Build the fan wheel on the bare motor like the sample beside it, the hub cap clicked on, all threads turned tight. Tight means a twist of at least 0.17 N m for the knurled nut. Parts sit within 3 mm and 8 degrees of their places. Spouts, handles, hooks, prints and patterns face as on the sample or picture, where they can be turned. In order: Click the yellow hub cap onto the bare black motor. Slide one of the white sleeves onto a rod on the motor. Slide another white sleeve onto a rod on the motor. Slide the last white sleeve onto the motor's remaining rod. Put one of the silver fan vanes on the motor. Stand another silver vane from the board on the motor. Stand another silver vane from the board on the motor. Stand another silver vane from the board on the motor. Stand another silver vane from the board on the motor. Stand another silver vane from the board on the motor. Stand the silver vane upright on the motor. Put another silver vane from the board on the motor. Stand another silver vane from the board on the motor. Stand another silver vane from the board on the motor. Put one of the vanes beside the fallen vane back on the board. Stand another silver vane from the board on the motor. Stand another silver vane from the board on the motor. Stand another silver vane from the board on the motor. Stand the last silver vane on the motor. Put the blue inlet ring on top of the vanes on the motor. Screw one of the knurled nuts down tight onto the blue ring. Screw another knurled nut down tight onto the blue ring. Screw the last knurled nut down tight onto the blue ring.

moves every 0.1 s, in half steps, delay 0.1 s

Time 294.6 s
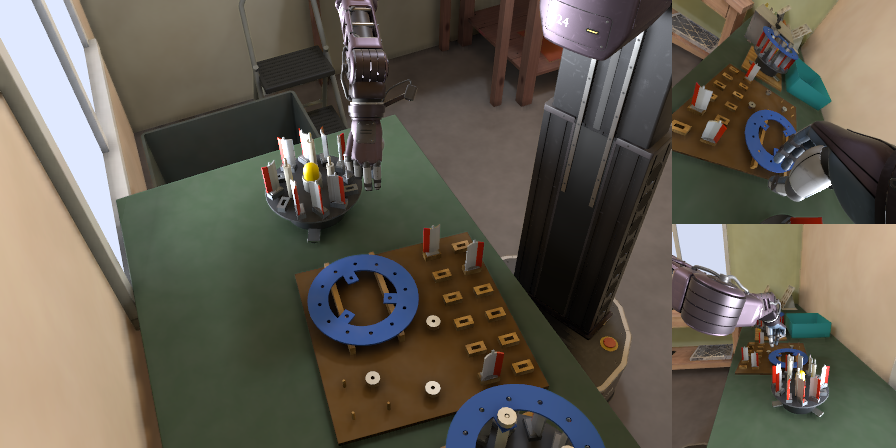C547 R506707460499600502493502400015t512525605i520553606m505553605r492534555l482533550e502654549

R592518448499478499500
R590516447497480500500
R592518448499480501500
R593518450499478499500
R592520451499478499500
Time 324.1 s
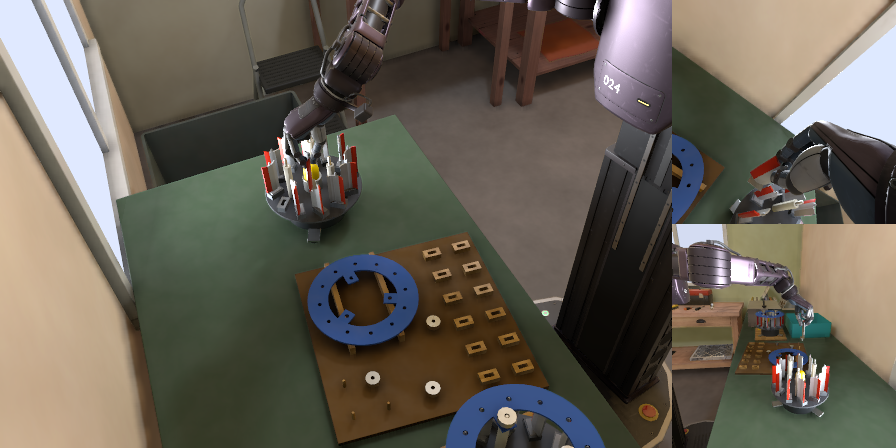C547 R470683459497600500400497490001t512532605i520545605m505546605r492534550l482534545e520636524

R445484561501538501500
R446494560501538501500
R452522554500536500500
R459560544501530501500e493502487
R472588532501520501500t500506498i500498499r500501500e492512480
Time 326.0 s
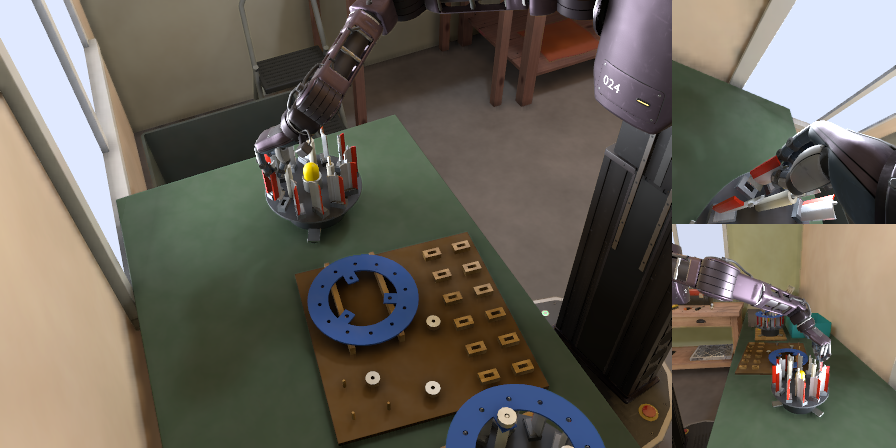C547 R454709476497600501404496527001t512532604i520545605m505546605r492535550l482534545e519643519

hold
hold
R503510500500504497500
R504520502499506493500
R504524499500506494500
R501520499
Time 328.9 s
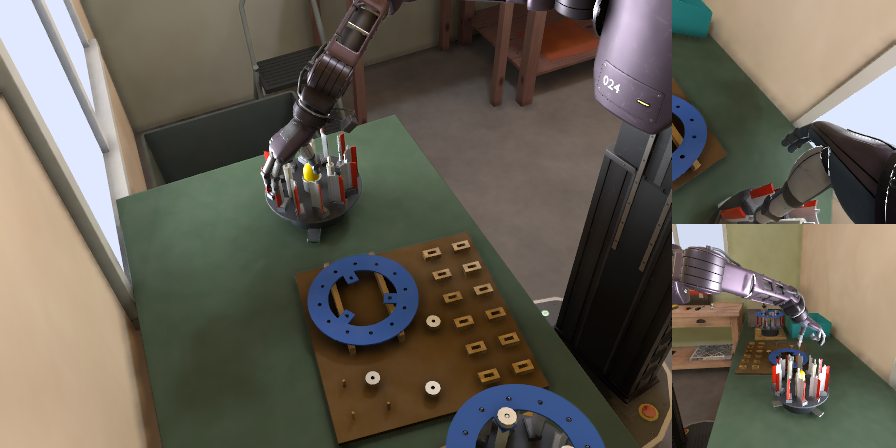C547 R466702461500600501418500442075t512495605i520583605m506583606r492534554l482534549e522639527

R536522457501428499500l500499501
R536530457500428500500
R536540457500428500500
R535548458500428500500
R536554457501426499500l501500500
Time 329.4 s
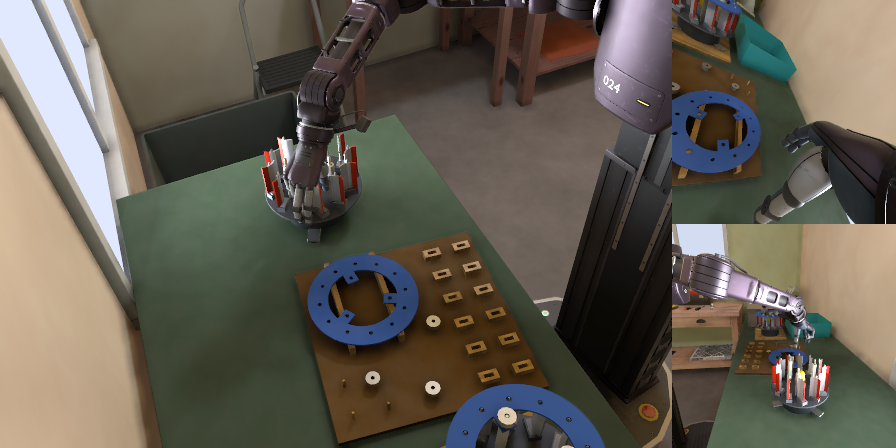C547 R475710450500600502470501405075t512495605i520583605m506583606r492533555l482533550e519646519

R536558457500426500500
R536564457500426500500
R533566460500432500500e498548416
R526564469501450501500
R516554482501470501500
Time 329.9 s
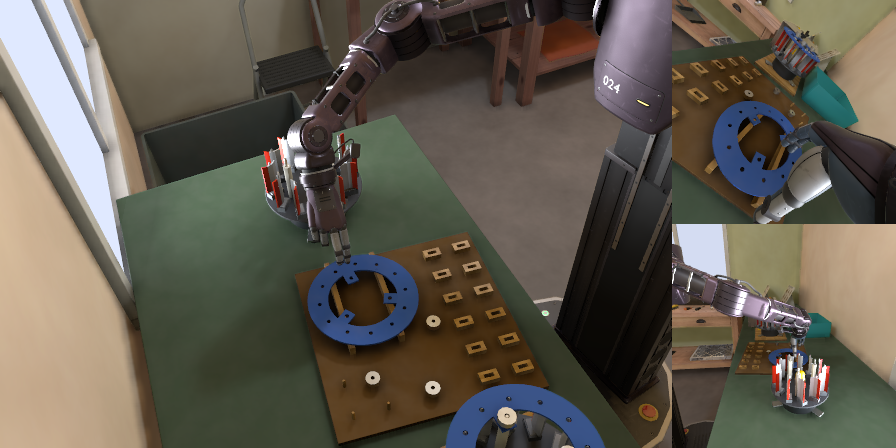C547 R484727439500600501532501405075t512495605i520583605m506583606r492533555l482533550e519659500

R509532495501486501500
hold
R503500500
hold
hold
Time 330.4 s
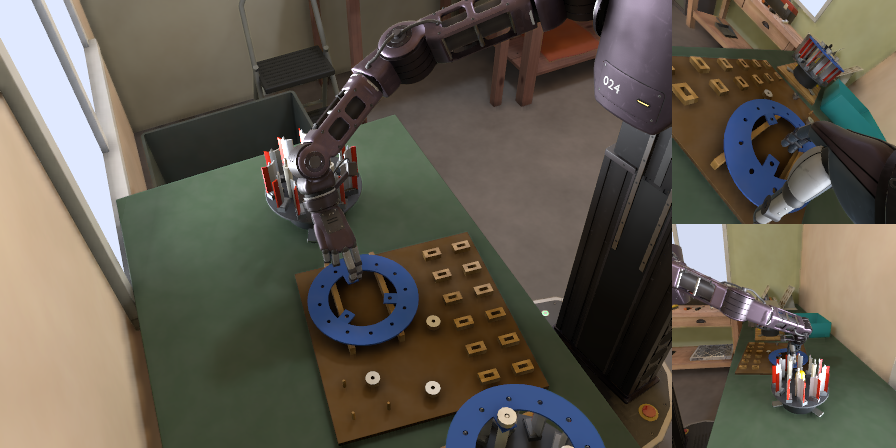C547 R485733438499600502540502409075t512495605i520583605m506583606r492533555l482533550e519662496

R503516500
R504532502500498500500
R504538502
R503530500
R503518500
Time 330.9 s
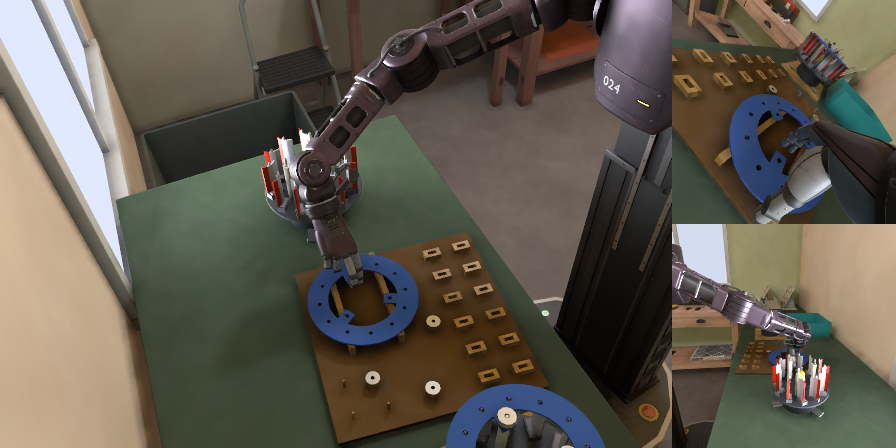C547 R485739438500600502541502409075t512495605i520583605m506583606r492533555l482533550e521666492

hold
hold
hold
Rt501504500i500494500m500496500
hold
Ri500495500m500496500
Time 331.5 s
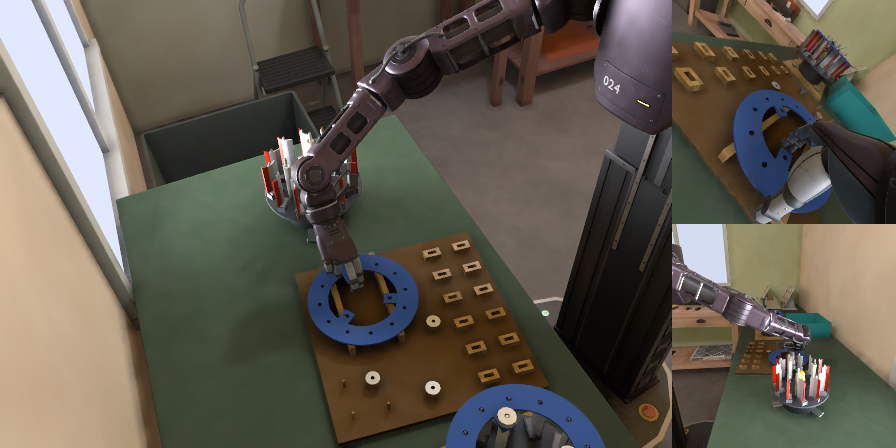C547 R485740438499600502541502409070t512498605i520579605m506581606r492533555l482533550e521667492

Rt500503500i500495500m500495500
Rt500503500i500495500m500495500
Rt500503500i500499500m500495500
Rt500503500i500501500m500495500
Rt500498500m500495500
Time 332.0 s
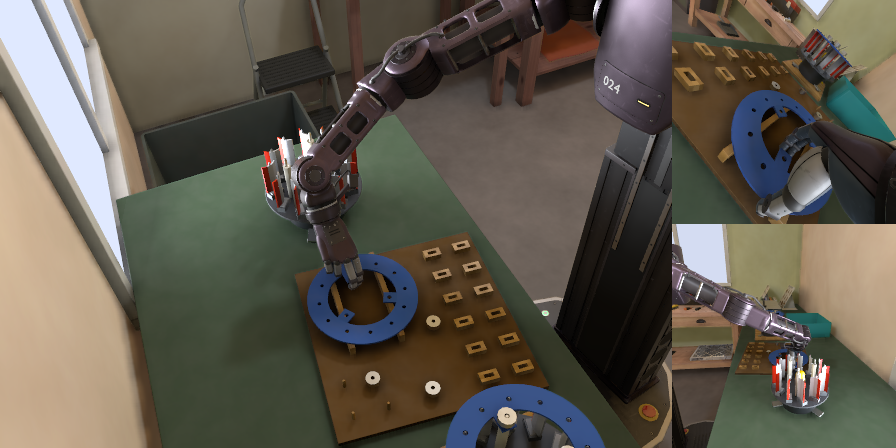C547 R485740438499600502541502409060t513502605i520575605m506574606r492533555l482533550e521667492

Rt500503500i500497500m500498499
Rt500512500i499493500m500496499r500501498l500500498
Rt501520500i499489500m499493499r500500497
Rt501520499m499491499
Rt501520499i500489500m500489499r500500498l501500498
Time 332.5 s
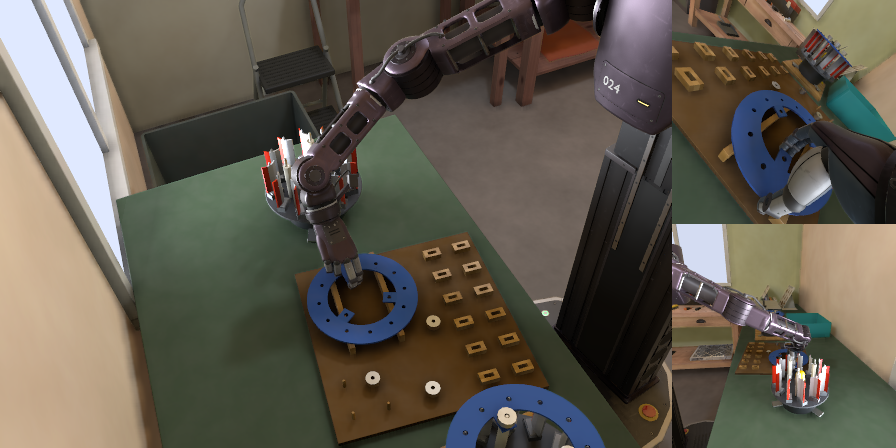C547 R485740438499600502541502409056t513504605i520573605m505572605r492533553l482533548e521667492

Rr500500498
Rr500500498l501500498
Rr500500498l500500498
hold
Ri499490499m499490498r500500498l500500498
hold
R503494500
R501474504
R498448510499502501500r500501499l500501499
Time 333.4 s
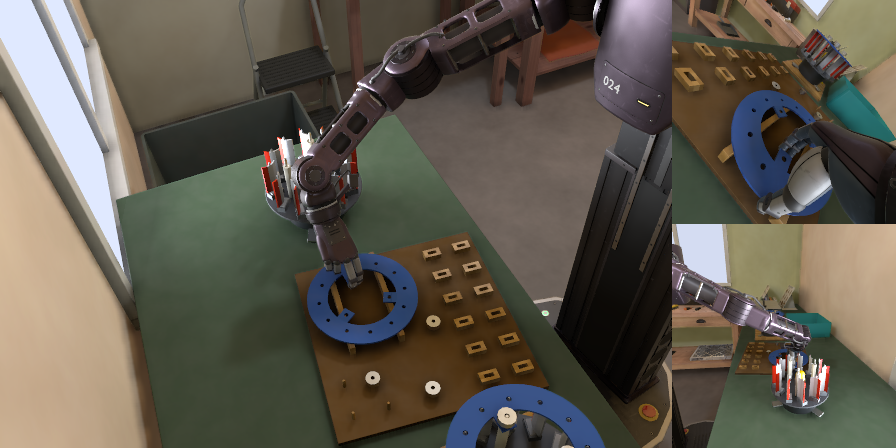C547 R485740438499600502541502409056t513503605i520572605m505572605r492533549l482533544e521666493

R497422525499506501500e484452565
R496404542499508499500e487438579
R493398554499510499500
R490400559499512499500t500520498r499501499l500501500
R487406565499514499500
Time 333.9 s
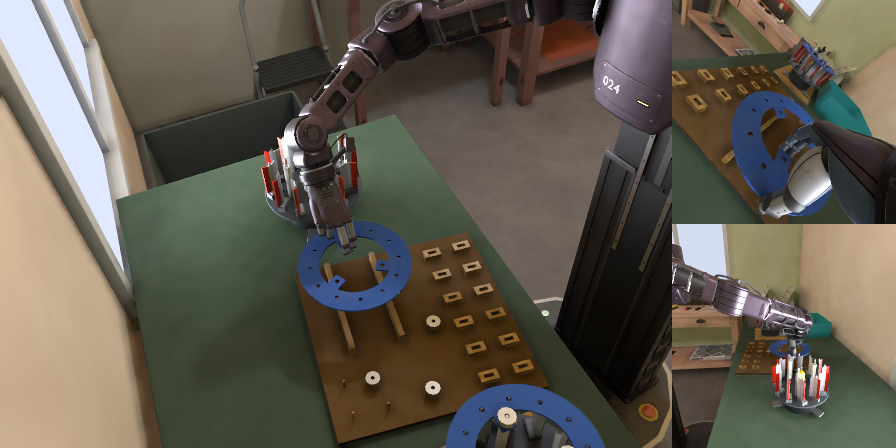C547 R483718448499600502535502406056t513503605i520572605m505572605r492534548l482534543e519652513

R487414573499514499500
R485432586499516499500
R482450594497518500500
R481464601497520500500e530478563
R479474606499522499500e527478554
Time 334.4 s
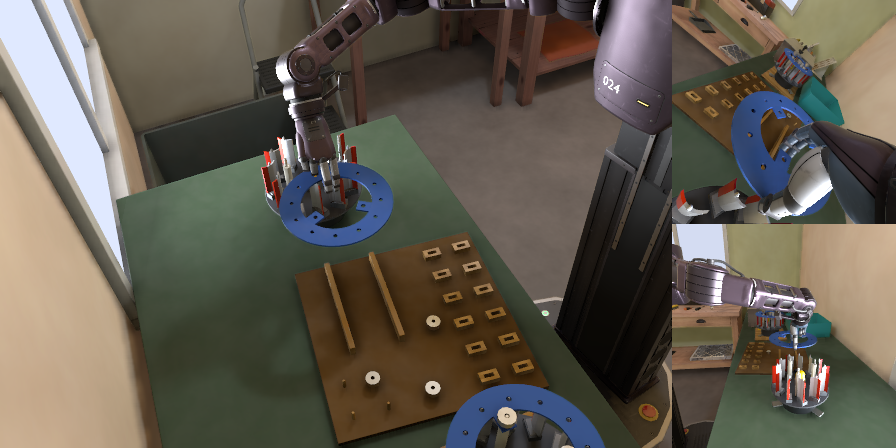C547 R478701470499600501521501402056t512503604i520572605m505572605r491535547l482535543e524644531

R479482608499522499500
R479488608497520500500
R479492608497522500500
R481500601500520500500
R486514575500516500500
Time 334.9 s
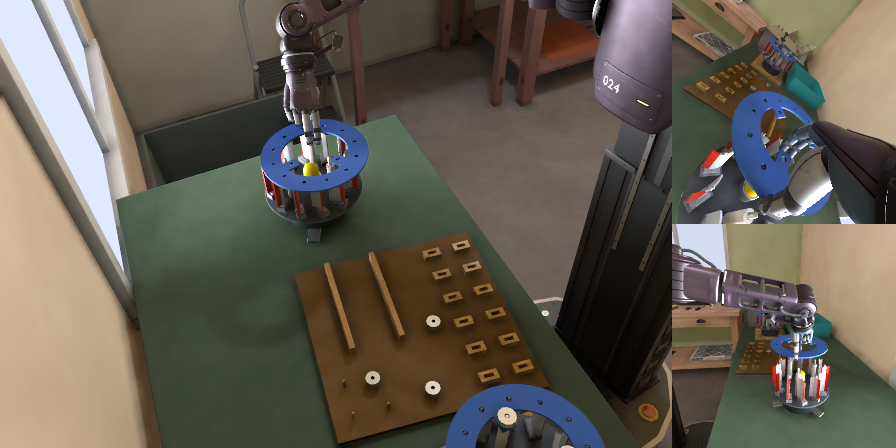C547 R472698498500600499501499400056t512503604i520572605m505572605r491535547l482535543e531641541

R493526545
R498520516500504500500
R501508501
hold
hold
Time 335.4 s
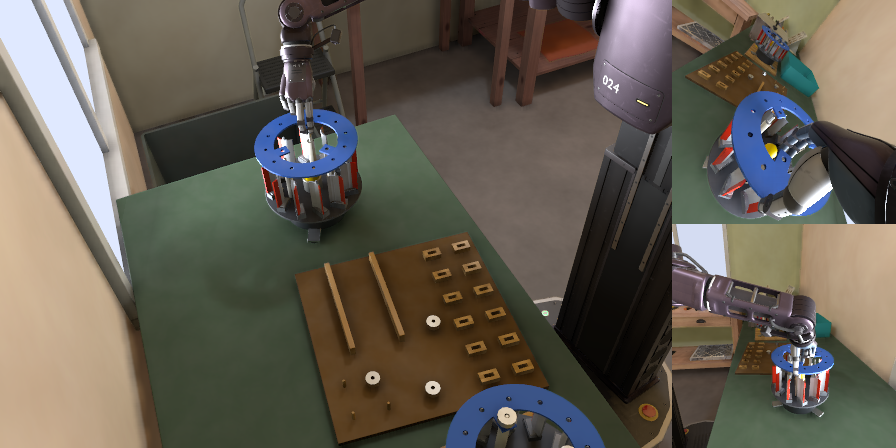C547 R470702506500600499495499400056t512503604i520572605m505572605r491535547l482535543e531643541

R503496497499500501500
hold
hold
hold
R504506499497500500500
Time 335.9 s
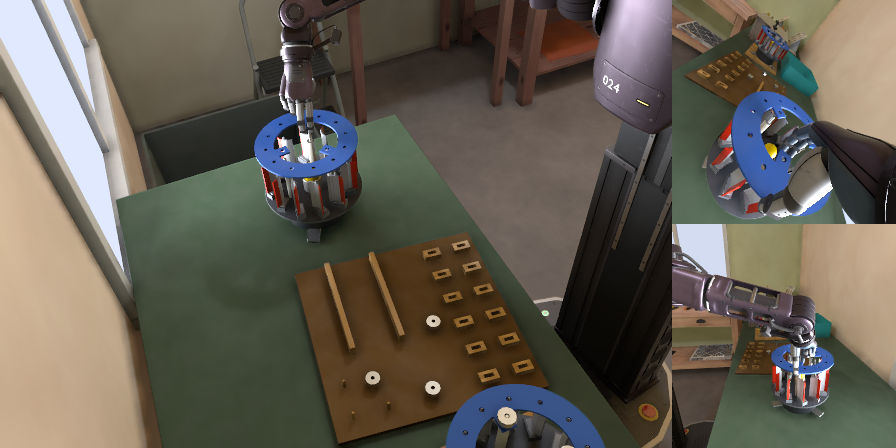C547 R469702506500600499495499400056t512503604i520572605m505572605r491535547l482535543e531643542

R506514497494500500500
R503514497493500501500
R501508499493500501500
R503504497t502520499m500491498r500501499l500500499
R504504499497500500500
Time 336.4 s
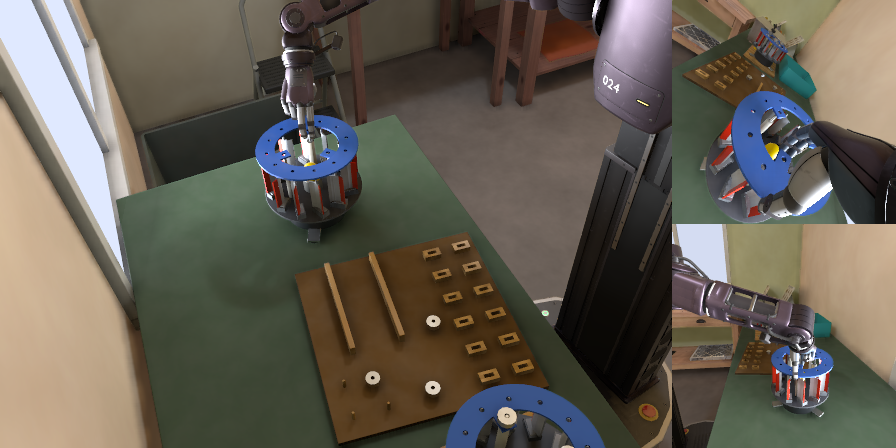C547 R470705506500600494495494400056t512503604i520572605m505572605r491535547l482535543e531645541

R504504499
R503504497
R503502497501498501500
R501500499504496502500
R501498499503494500500
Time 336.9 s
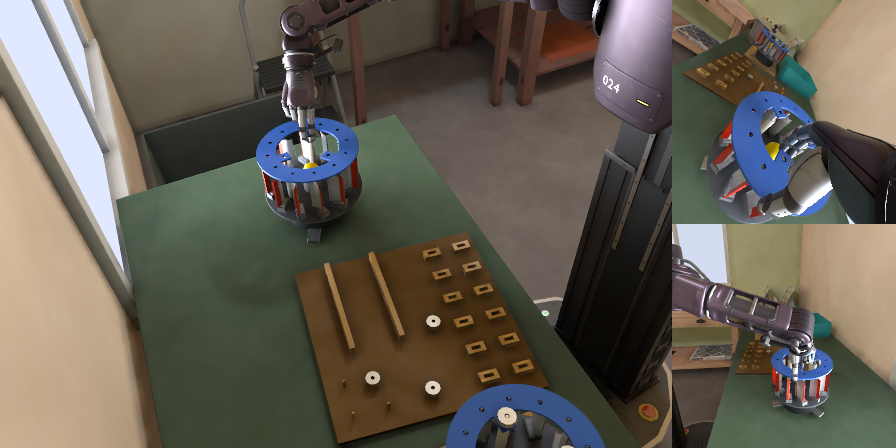C547 R470707506499600495497495400056t513503604i520572605m505572605r491536546l481535542e531645540

hold
hold
R504498499500504500500
R504498499500506500500
R504498499500508500500
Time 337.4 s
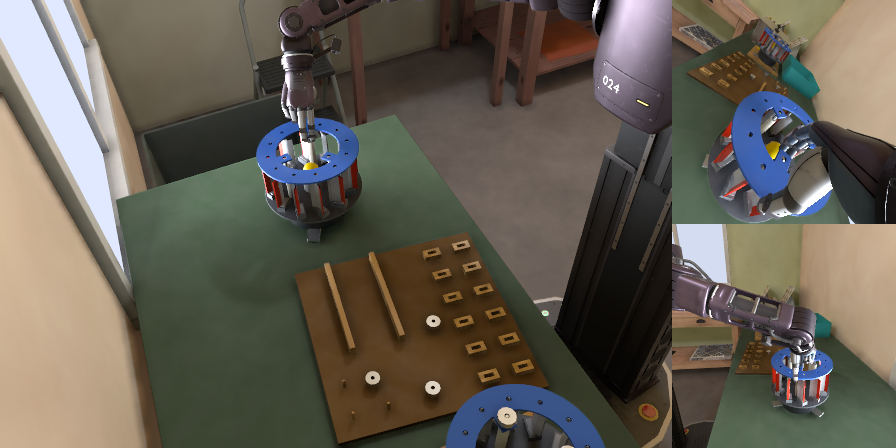C547 R470707506500600496496496400056t513503605i520572605m505572605r491536546l481535542e531645540

R504496499499508501500
R506496497499508501500
R503496497500502500500
R501498499501498499500
R500498497503496500500
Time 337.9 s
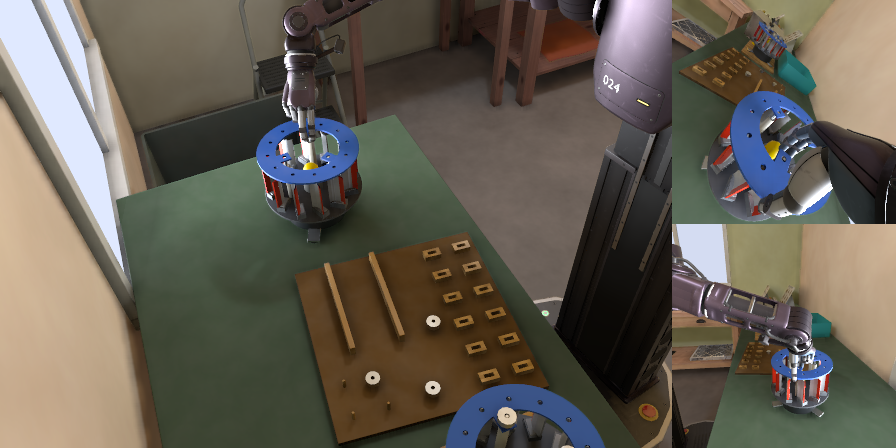C547 R470707506500600497493497400056t512503604i520572605m505572605r491536546l481535542e531645541

R501500499503496500500
R503500497
R503502497501498501500
R503504497
R504506499500500500500
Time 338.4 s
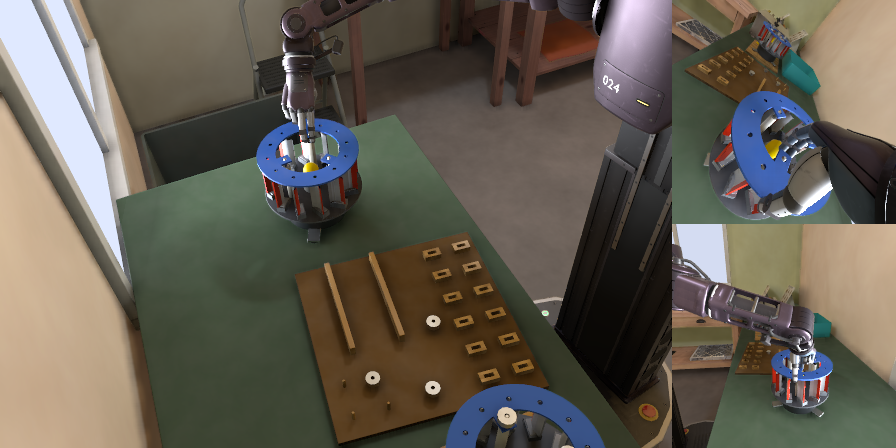C547 R470708506499600499495499400056t513503604i520572605m505572605r491536546l481535542e531645540

R504506499
R503506497
R501504499
R501504499
hold
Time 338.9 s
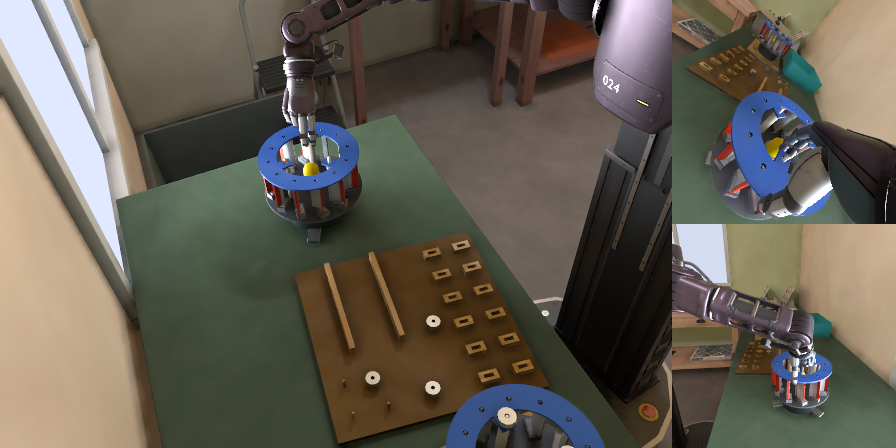C547 R470710506500600499495499400056t513503604i520572605m505572605r491536546l481535542e530646540

hold
R504498499
hold
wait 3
Rt501510500i499495500m500495499
Rt499500500i500499500m500499500
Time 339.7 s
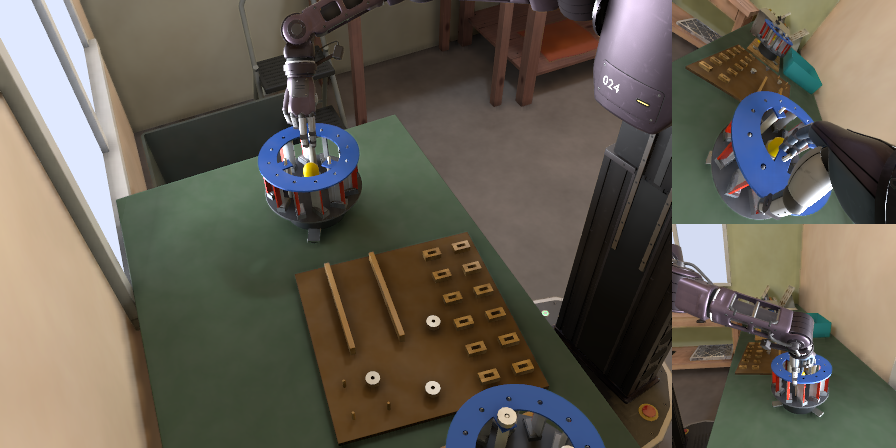C547 R470711506500600499495499400056t513503604i520572605m505572605r491536546l481535542e530647540

R501496499t500498500i500502500m500502500
R501492499t500496500i500504500m500504500
R504476499t500494500i500510500m500510500r500500501l500500501
R504460496i500508500m500508500r500499503l500499502e504480510
R505452482500502500500t500499500r500498506l501498505e504474510
